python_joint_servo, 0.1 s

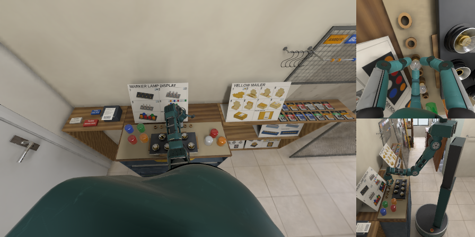R joints -33 26 76 -30 -75 -131, 522 226 52, 0 0 -100, -96 26 0, 22, tips 0 -19 152, 17 10 152, -16 9 152. Torso joints 797. Base. Head 25 55. Camera 95 31 801, 51 25 -82, 43 -90 0
arm.servo_j([-0.578, 0.461, 1.324, -0.520, -1.311, -2.283])
arm.gripper.move(0.022)
arm.move_thumb(0.000, -0.019, 0.152)
arm.move_index(0.017, 0.010, 0.152)
arm.move_middle(-0.016, 0.009, 0.152)
torso.move(0.797)
base.move(0.000, 0.000, 0.000)
head.move(0.445, 0.965)

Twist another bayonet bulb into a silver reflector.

arm.servo_j([-0.578, 0.460, 1.325, -0.520, -1.311, -2.283])
arm.gripper.move(0.004)
arm.move_thumb(0.000, 0.001, 0.142)
arm.move_index(-0.008, -0.004, 0.136)
arm.move_middle(0.009, -0.005, 0.136)
head.move(0.443, 0.965)
